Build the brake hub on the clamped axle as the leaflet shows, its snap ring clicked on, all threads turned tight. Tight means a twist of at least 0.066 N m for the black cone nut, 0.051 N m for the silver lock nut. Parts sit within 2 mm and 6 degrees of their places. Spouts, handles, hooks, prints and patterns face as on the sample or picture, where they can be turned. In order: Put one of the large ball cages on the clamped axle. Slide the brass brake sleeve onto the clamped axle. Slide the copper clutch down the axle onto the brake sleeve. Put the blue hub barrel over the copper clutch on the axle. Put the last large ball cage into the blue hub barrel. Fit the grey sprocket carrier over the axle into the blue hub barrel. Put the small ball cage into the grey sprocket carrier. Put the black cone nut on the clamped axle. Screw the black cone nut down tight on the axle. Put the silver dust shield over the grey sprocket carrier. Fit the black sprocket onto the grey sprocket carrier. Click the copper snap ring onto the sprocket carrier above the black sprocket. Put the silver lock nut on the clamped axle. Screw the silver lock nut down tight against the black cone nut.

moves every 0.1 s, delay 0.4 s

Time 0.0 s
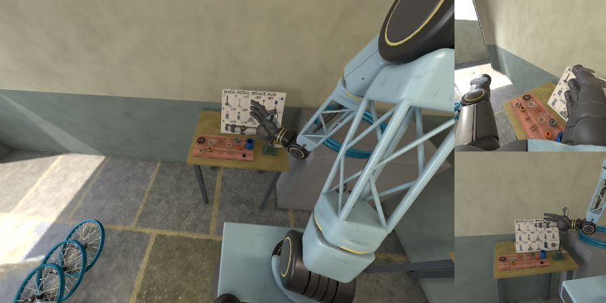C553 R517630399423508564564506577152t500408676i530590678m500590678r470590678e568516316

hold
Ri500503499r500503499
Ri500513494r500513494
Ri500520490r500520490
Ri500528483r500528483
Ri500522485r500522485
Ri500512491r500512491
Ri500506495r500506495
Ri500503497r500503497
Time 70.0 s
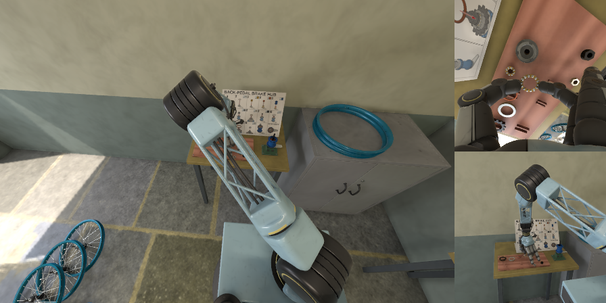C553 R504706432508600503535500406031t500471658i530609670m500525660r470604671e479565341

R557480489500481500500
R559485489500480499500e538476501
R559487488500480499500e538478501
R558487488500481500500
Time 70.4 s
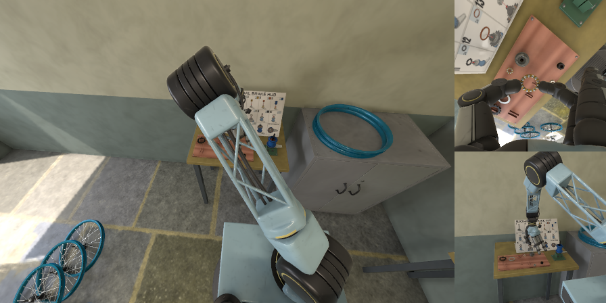C553 R516687430507600505548501412031t500471658i530609670m500525661r470601673e489550336

R558488489500481500500
R553489490500483500500
R544492491500486499500
R530495494500490499500
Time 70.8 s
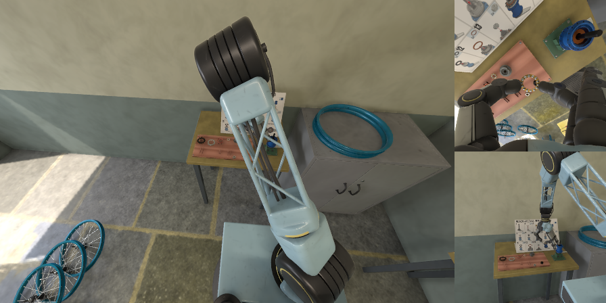C553 R538680425506600507570501428031t500471658i530609670m500525661r470601673e504539335

R519498496499494500500
R508500498499497500500
hold
hold
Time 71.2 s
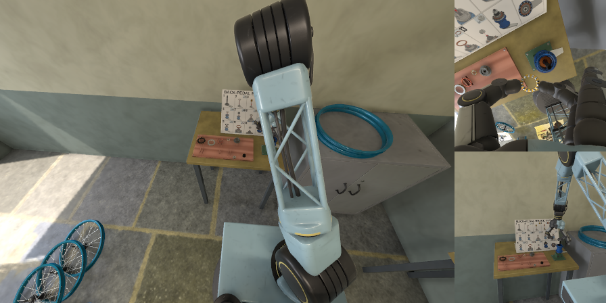C553 R559676421504600508585501447031t500471658i530609670m500525661r470601673e521532335

hold
hold
hold
hold
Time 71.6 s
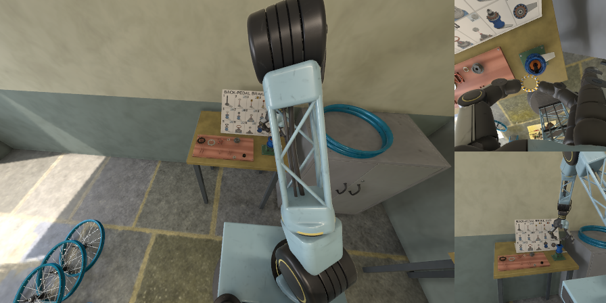C553 R564676420504600508588500452031t500471658i530609670m500525661r470601673e524531336

hold
R506501503
R511504505500499500500
R514507507500498500500
R513511507
R508518504501499500500
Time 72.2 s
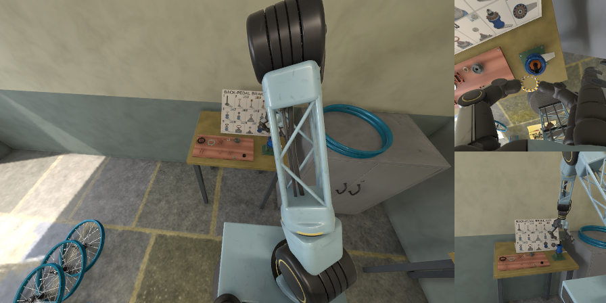C553 R565676421504600508588500452031t500471658i530609670m500525661r470601673e525531336

R504526501
R500525500
R500519500
R499513500
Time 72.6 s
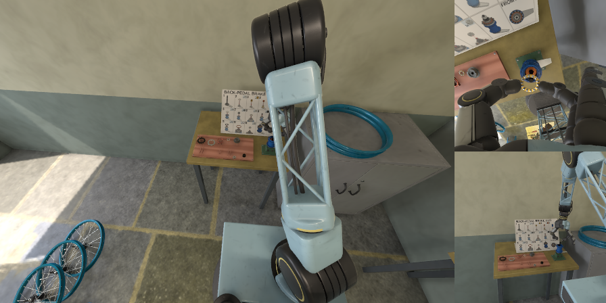C553 R569679423504600508589500454031t500471658i530609670m500525661r470601673e527533340

R500509499
hold
hold
R500500500
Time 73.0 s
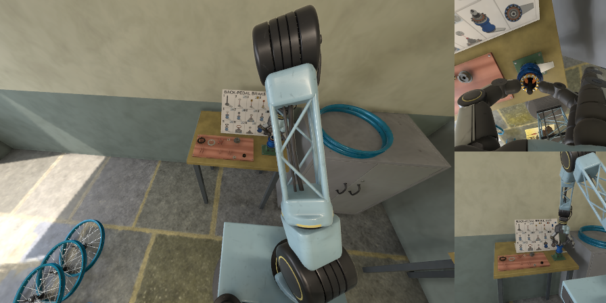C553 R569689423504600508589500454031t500471658i530609670m500525661r470601673e528538345

hold
hold
hold
Rt500502499i500501499m500497499
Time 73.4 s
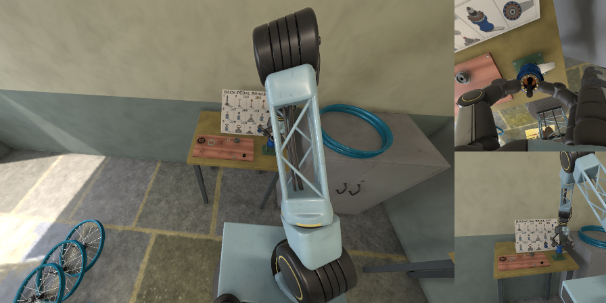C553 R569690423504600508589501454031t500471658i530609670m500525661r470601673e528538346

Rt500500501i500501500m500499500
Rt500499500m500501500
Ri500501499
Rt500498500m500502500
Rt500498500m500503500
Rm500503500
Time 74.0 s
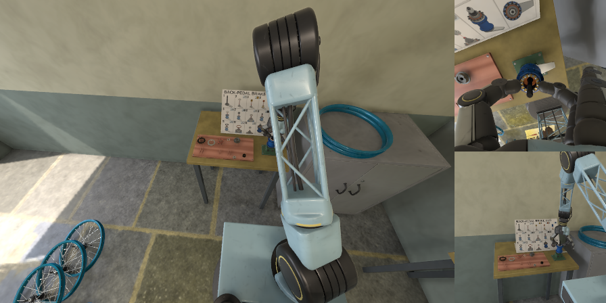C553 R569690423504600508589501454031t500471658i530608670m500525661r470601673e528538346

Rm500503500
hold
Ri500501500r500503498
Ri500509494r500512493
Ri500512491r500514491
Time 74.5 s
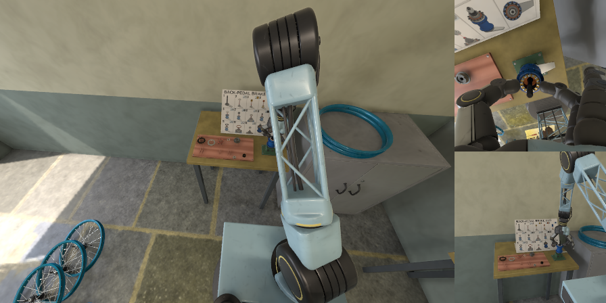C553 R569690423504600508589501454035t500469658i530609670m500528660r470601673e528538346

Rm500499500r500513492
Ri500508493r500510493
Ri500505495r500508494
R500499500r500507494
R500493500r500505496
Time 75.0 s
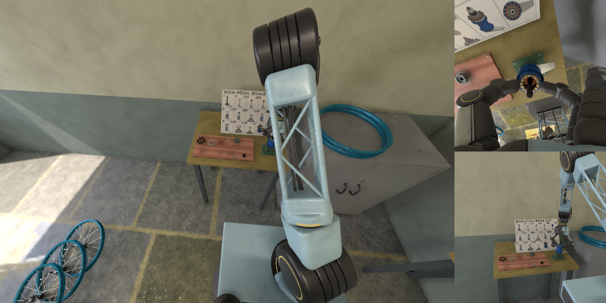C553 R569690423504600508589501454037t500469658i530616665m500529660r470610668e528538346

R501484500i500502499r500504497
R501473500
R499467500
R493470501501498499500
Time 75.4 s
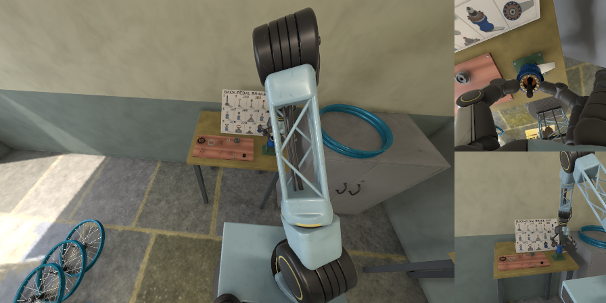C553 R569690423504600508589501454036t500469658i530623658m500528660r470621660e528538346

R485479502503496498500t500501500
R471491505507492496500
R459500508511489495500
R450508509514487495500
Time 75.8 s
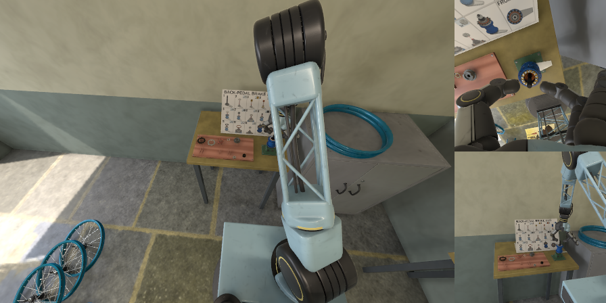C553 R569681423504600509589501454036t500469658i530625657m500528660r470625657e528534341

R448513510515486495500
R448515510515486496500
R448516509516486497500
R450518509516487498500
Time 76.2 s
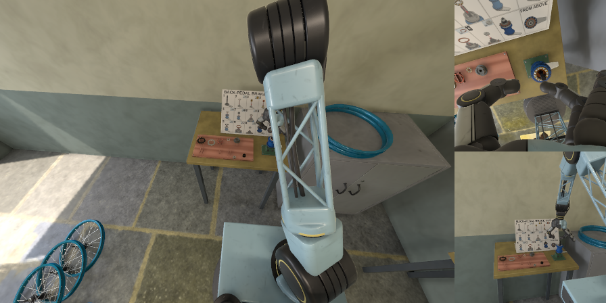C553 R559676425507598518593500463036t500469658i530625657m500528660r470625657e523529334

R452520509515487498500
R455525509514488499500
R460530508513489500500
R474533507509492501500
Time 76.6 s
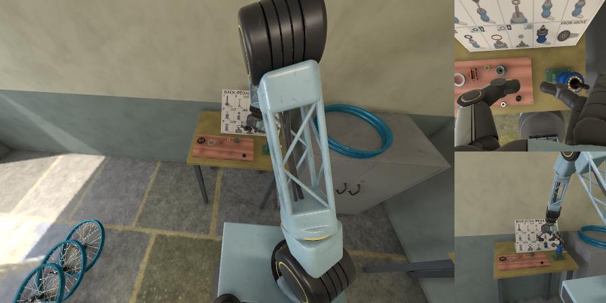C553 R539682430507592538598500482036t500470658i530625657m500528660r470625657e520528331

R487533505505496501500e514524530
R496527505
R499519504
R501509503
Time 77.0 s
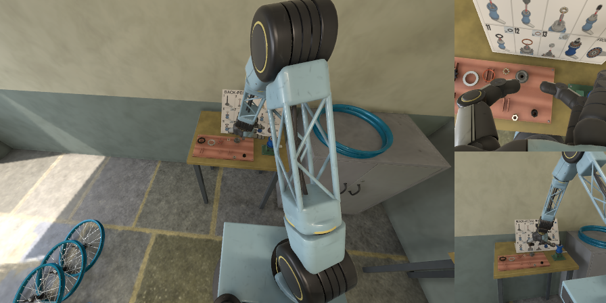C553 R521691434502583556600499498036t500470658i530625657m500528660r470625657e528532339

hold
R500500500
hold
hold
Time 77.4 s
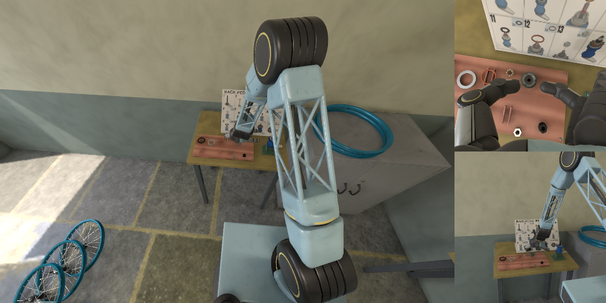C553 R517701436499580559600500502036t500470658i530625657m500528660r470625657e531540348

hold
hold
hold
R500505502
R500511504
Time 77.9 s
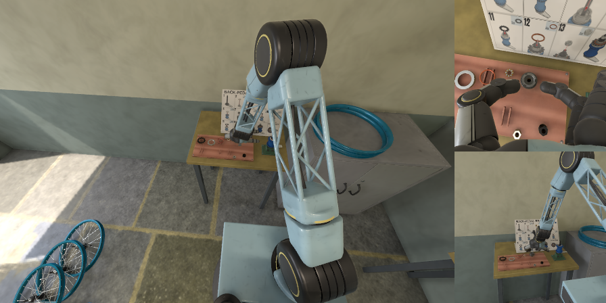C553 R517702436499580559600500502036t500470658i530625657m500528660r470625657e531541349

R499518507
R499520508
R499516507
R500510504
R500504502
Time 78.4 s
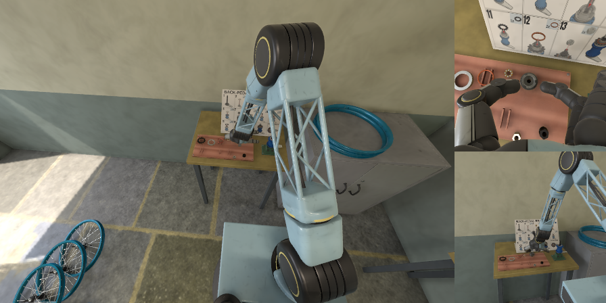C553 R517706437499581559600500502036t500470658i530625657m500528660r470625657e531544352

hold
hold
Rt500502500m500498500
Rt500505500m500495500
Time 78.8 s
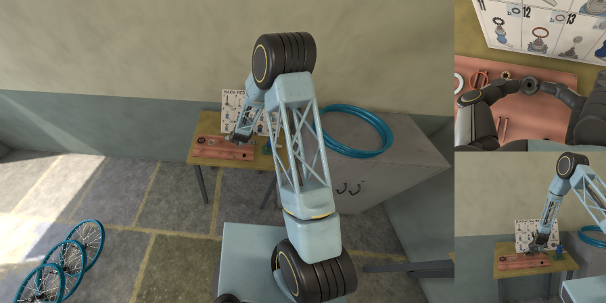C553 R517711439499581559600500502036t500470658i530625657m500528660r470625657e531548356

Rm500495500
Rt500504500m500495500
Rt500498500m500495500
Rt500498500m500499500
Rt500501498i500498501m500497498r500498502
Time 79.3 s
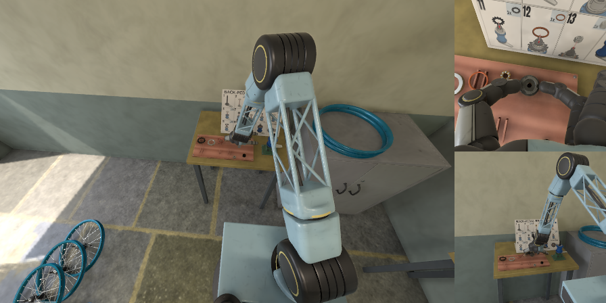C553 R517711439499581559600500502030t500472658i530625657m500526660r470625657e531548356

Rt500505498i500495504m500493497r500494505
Rt500507497i500493506m500491496r500493506
Ri500492506r500493506
Ri500492506m500490496r500492506
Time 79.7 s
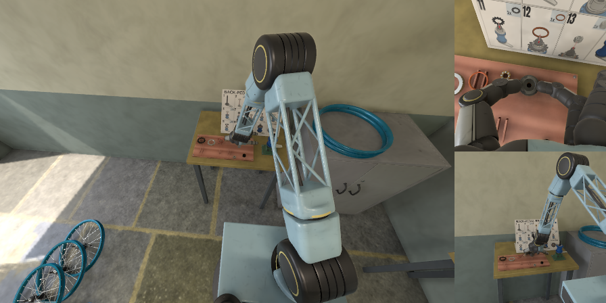C553 R517711439499580559600500502027t500472658i530625657m500522660r470625657e531548356

Ri500492506r500492506
Ri500492505r500492506
Ri500492505r500492505
Ri500492505
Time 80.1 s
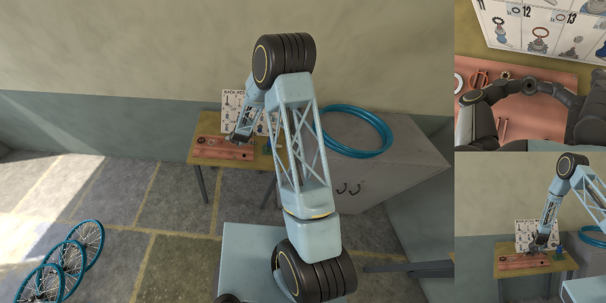C553 R517711439499580559600500502026t500473658i530616664m500522660r470618663e531548356

Ri500492505r500496502
R499497500i500492505r500494504
R499491500i500493503r500492505
R500480500
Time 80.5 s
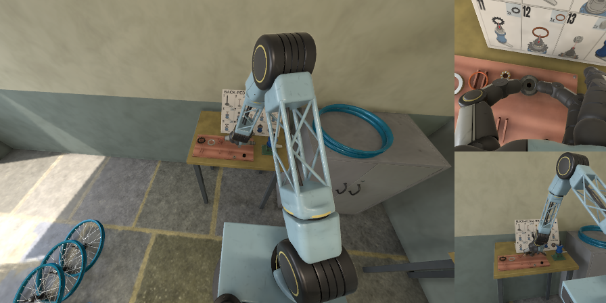C553 R517711439499581559600500502026t500473658i530607670m500522660r470609669e531548356

R502468499i500497501m500490495r500498501
R505456497i500498501r500499500
R509449494
R517447491r500498501
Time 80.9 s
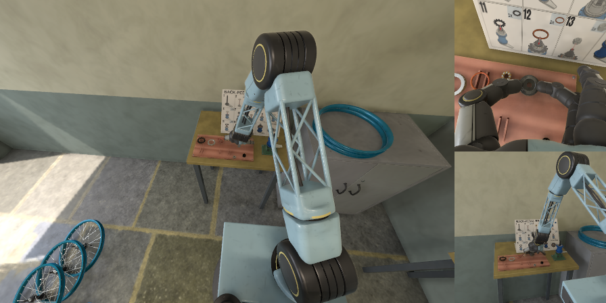C553 R516709439499581559600500502026t500473658i530597675m500522661r470603673e531547355

R525450488r500497501
R534456484500501500500
R540463481
R544469478500501500500r500496501
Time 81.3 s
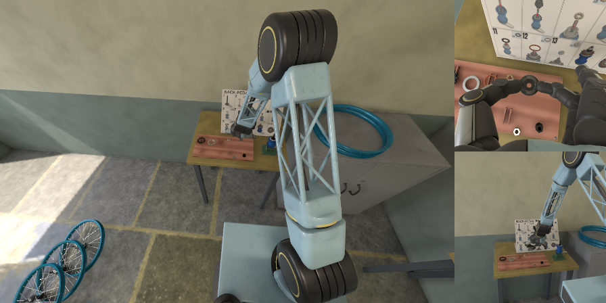C553 R519692438499580560600500502026t500473658i530595676m500522661r470601674e532536344

R547473477500501500500
R548475476499502500500e528480468
R548477475e524482467
R546482476e522486471
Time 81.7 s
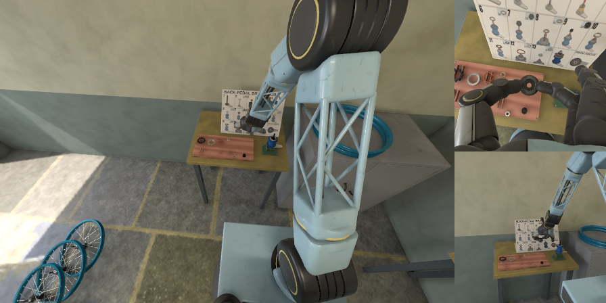C553 R533675431499580560600500501026t500473658i530595676m500522661r470597675e541523330

R544489479500501499500e522491477
R535500483e519496489
R522512489500501500500
R510519495
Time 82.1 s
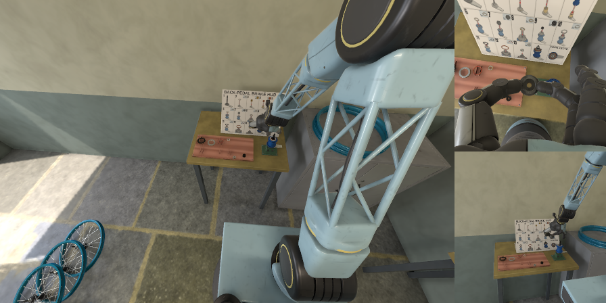C553 R551665422500580559600500499026t500473658i530595676m500522661r470594676e553515316

R504518499
R501511499
R500505499
hold
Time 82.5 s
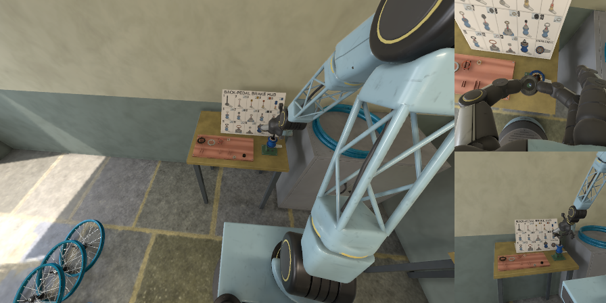C553 R563667416501580560600500498026t500473658i530595676m500522661r470594676e561513311

hold
hold
hold
hold
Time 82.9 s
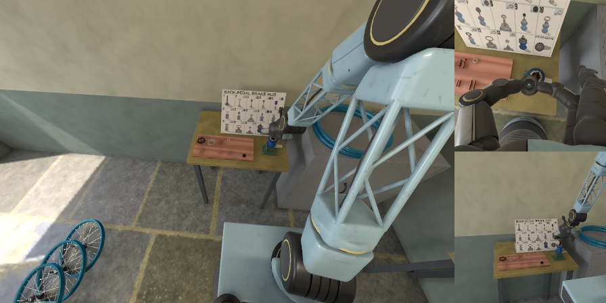C553 R564671415501580560600500498026t500473658i530595676m500522661r470594676e563515316

hold
R504500505
R508502510500501500500
R512504516
R512505518500501500500
R510507514
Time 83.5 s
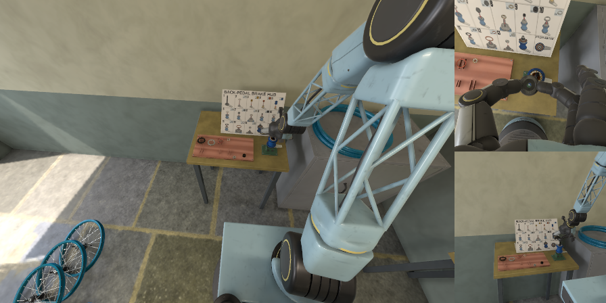C553 R564671415501580560600500498026t500473658i530595676m500522661r470594676e563515316

R506508508
R502513502
R500516501
R500522500
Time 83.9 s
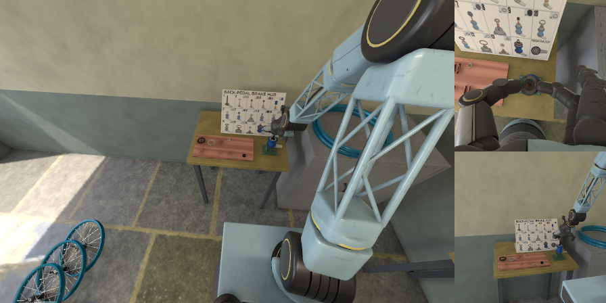C553 R569673422502580559600500497026t500473658i530595676m500522661r470594676e566518321

R500523500
R500520499
R500514500
R500510500
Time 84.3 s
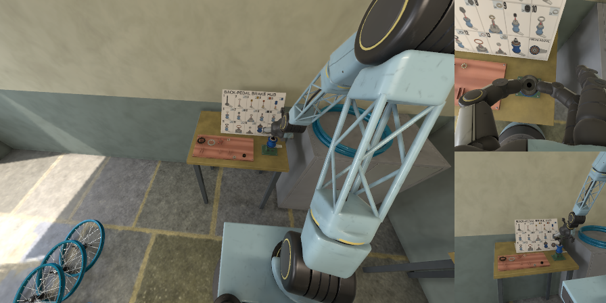C553 R569678423502580559600500497026t500473658i530595676m500522661r470594676e567520325

R500508500
R500505499
hold
hold
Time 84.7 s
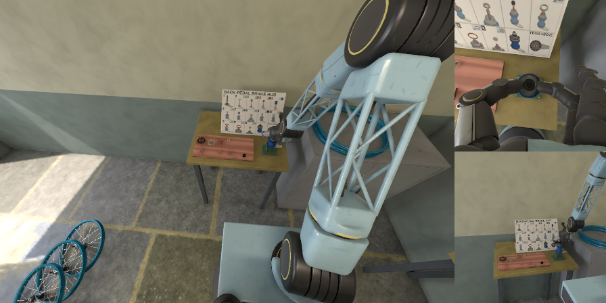C553 R569686423502580560600500497026t500473658i530595676m500522661r470594676e568525332

hold
Rt500503499m500495498
Rt500500501m500499500
Rt500499500m500501500
hold
Rt500498500m500502500
Rt500498500i500512494m500504500r500513494
Rt500500499i500519489r500517491
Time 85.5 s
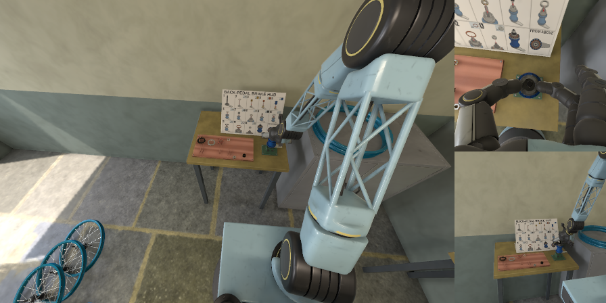C553 R569687423502580559600500497026t500472659i530595676m500522661r470594676e568526334

Ri500523486r500520488
Ri500516489r500518488
Ri500511491r500514490
Ri500505495r500509493
Ri500505496
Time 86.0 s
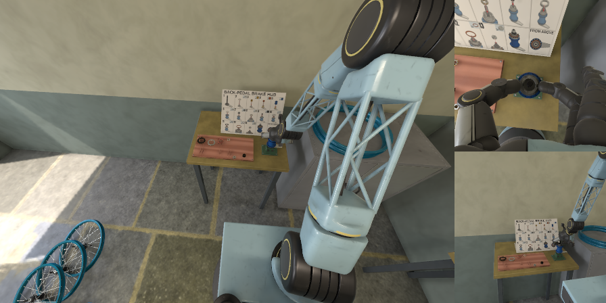C553 R569687423502580559600500497031t500471658i530608669m500526661r470607670e568526334

Ri500508493
R500499500i500505496r500501499
R500493500i500504496
R500484500i500501499
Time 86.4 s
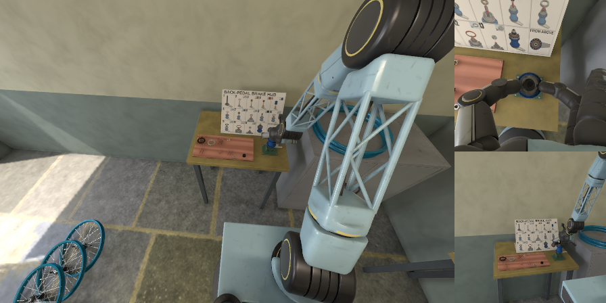C553 R569687423502580559600500497031t500472657i530618663m500526661r470623658e568526334

R499469500
R497458501499501500500t500502500m500497499
R492461503498502500500t500505500m500495499
R485471504497503500500t500503500i500498501m500495498r500499501
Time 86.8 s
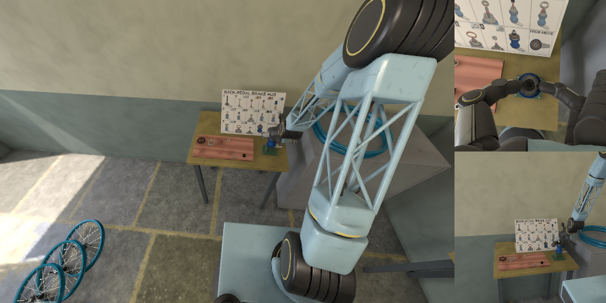C553 R569686423502580560600500497031t500472657i530624658m500526661r470624657e568526333

R482480506496504500500t500500501i500500499m500499500r500500499
R480486506496504500500t500502500i500501499m500499500
R480493506496504500500t500502499i500499501m500494498r500498502
R481500506496504500500t500499500i500501500m500500501r500501500
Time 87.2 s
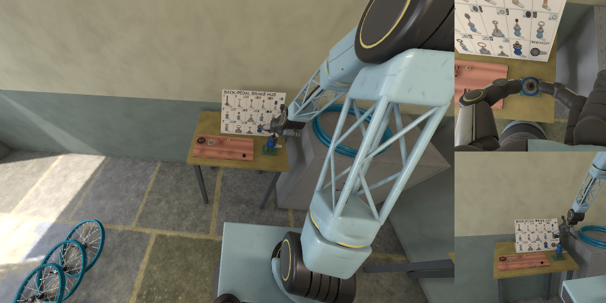C553 R567672424503581558600500495026t500474657i530625657m500523660r470624657e564518322

R481503506496504500500t500501500m500501501r500501500
R481502505496503500500
R480501505496504501500
R476504508496505501500e470508507
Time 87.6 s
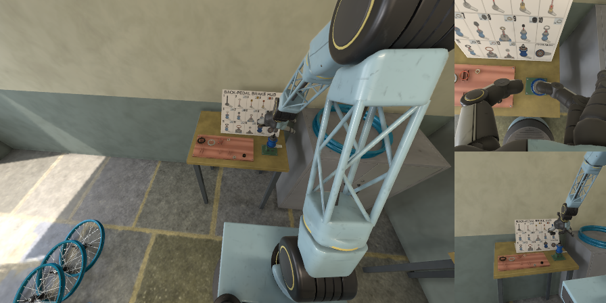C553 R560667426506584554599500489020t500476657i530624657m500519659r470624657e551516319

R469509510494506501500e466512511
R464513511493507501500e464516514
R458516513492509501500e460520517
R451518515491510502500e457524520
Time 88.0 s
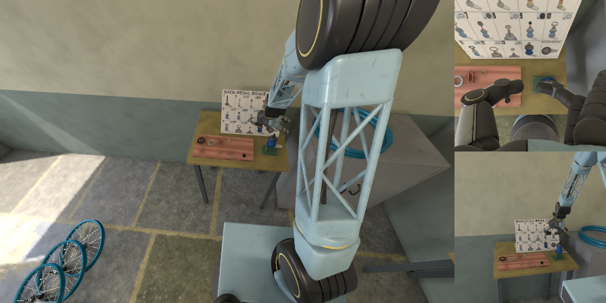C553 R552668428508587549599500484022t500476658i530625657m500521660r470624657e539518321

R446519517490511503500e458528522
R444521517490511504500
R447523516490511504500
R449527515491510504500
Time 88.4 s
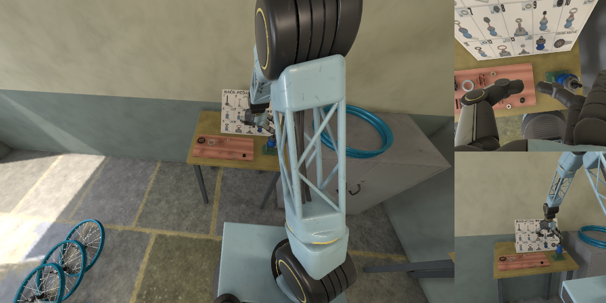C553 R537673433511592539596500473022t500476658i530625657m500522660r470624657e525524326

R456536514492508504500
R464544511494507504500
R478546508496505503500
R489543504
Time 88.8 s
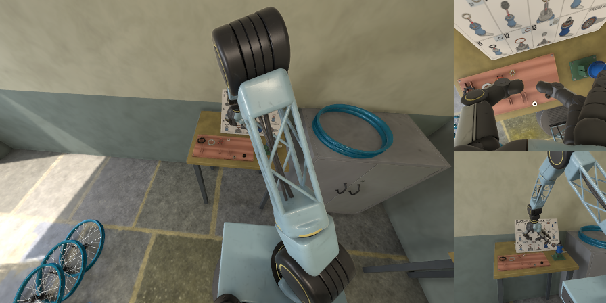C553 R515682439511597524591500458022t500476658i530625657m500522660r470624658e510536335

R498533502500500501500
R502522501
R502511501
hold
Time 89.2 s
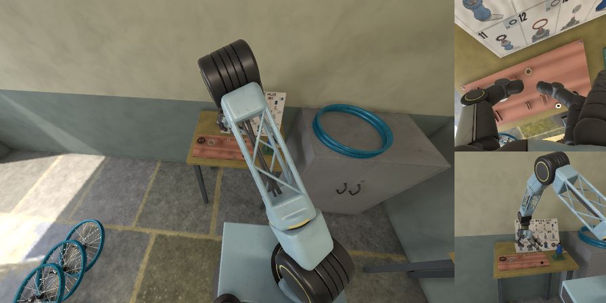C553 R502699442510598514587499450022t500476658i530625657m500522660r470624658e501551346

hold
hold
hold
hold
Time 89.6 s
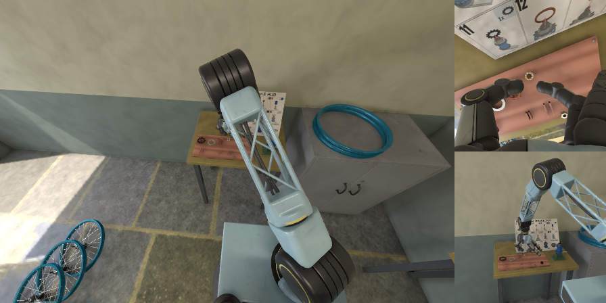C553 R502707443509599515587500450022t500476658i530625657m500522660r470624658e500557350

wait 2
R501506501498500501500
R501512502496500502500
R502519503496500503500
R502520504496500503500
R501517502
R501512502
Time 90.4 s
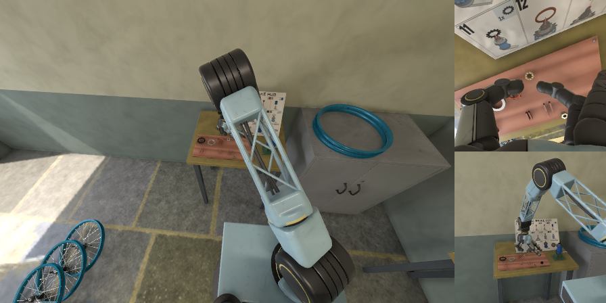C553 R502708443508599514587500450022t500476658i530625657m500522660r470624658e500558351

hold
hold
hold
Rt500502500m500498500
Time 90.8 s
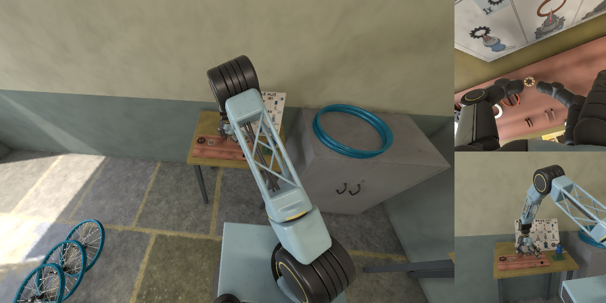C553 R503715444505599509587500450022t500476658i530625657m500522660r470624658e503564357

Rt500505500m500495500
Rm500495500
Rt500504500m500495500
Rt500500501m500498500
Rt500500499i500499501m500497498r500499500
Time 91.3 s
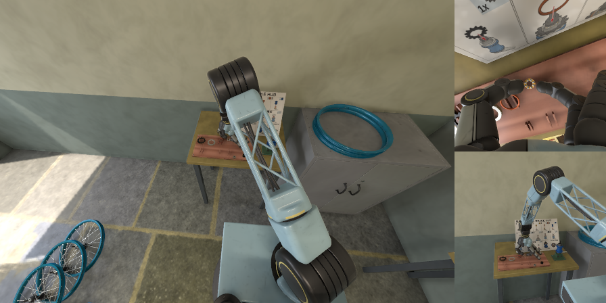C553 R503717444505599509587500450022t500476658i530625657m500521660r470624658e503564358

Rt500501498i500495505m500495497r500496504
Rt500502498i500491507r500493506
Rt500504498i500491507m500495498r500493505
Ri500492506r500493506
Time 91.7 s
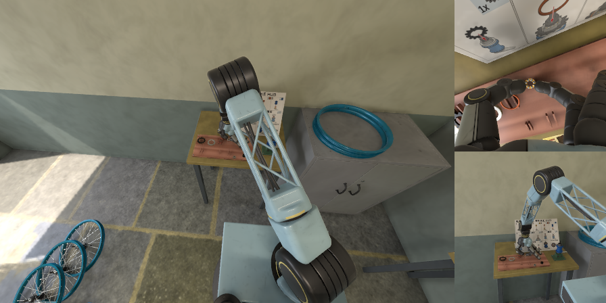C553 R503716444505599509587500450015t500480658i530625657m500518661r470624658e503564357

Ri500492506r500493505
R500501500i500492505r500492506
R500497500i500492505
R500491500
